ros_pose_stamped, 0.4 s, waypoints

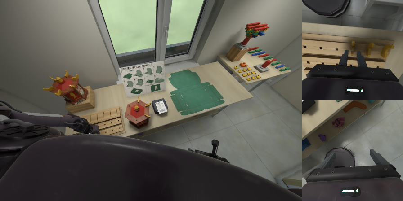R 229 -260 189, 34 0 -94, 0 -100 0, 110. L 208 482 52, -1 0 -100, -50 87 0, 26. Base. Camera 118 17 873, 51 11 -85, 22 -98 0
right_pose: {position: {x: 0.2295, y: -0.2597, z: 0.1888}, orientation: {x: -0.985, y: 0.003, z: -0.172, w: 0.001}}
right_gripper: {position: 0.1100}
left_pose: {position: {x: 0.2084, y: 0.4817, z: 0.0517}, orientation: {x: 0.258, y: -0.966, z: 0.001, w: 0.004}}
left_gripper: {position: 0.0263}
base: {forward: 0.0000, left: 0.0000, turn_left: 0.000}

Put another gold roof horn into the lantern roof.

right_pose: {position: {x: 0.2295, y: -0.2594, z: 0.1888}, orientation: {x: -0.985, y: 0.003, z: -0.173, w: 0.001}}
left_pose: {position: {x: 0.2097, y: 0.4812, z: 0.0271}, orientation: {x: 0.258, y: -0.966, z: 0.001, w: 0.002}}
base: {forward: -0.0002, left: -0.0001, turn_left: 0.000}
